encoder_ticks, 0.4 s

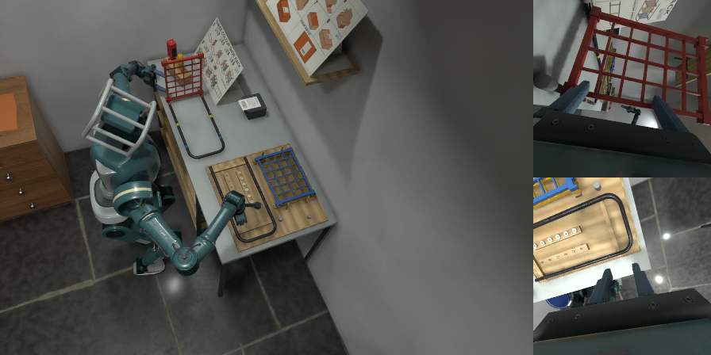R joints 105 67 -100 112 -90 84 -137, 448 -305 246, 18 1 -98, 4 -100 0, 36. L joints -12 74 -46 31 32 108 137, 258 620 124, 75 -66 -1, 1 -1 100, 110. Torso joints 352. Base. Camera 153 -960 1854, 25 45 -86, 95 -26 14
3241,2807,914,3326,1025,3006,494,36,1911,2895,1524,2396,2413,3272,3603,110,352,0,0,2048

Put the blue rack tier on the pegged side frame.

3241,2807,914,3326,1024,3005,494,36,1931,2996,1532,2433,2415,3176,3678,110,352,0,0,2048
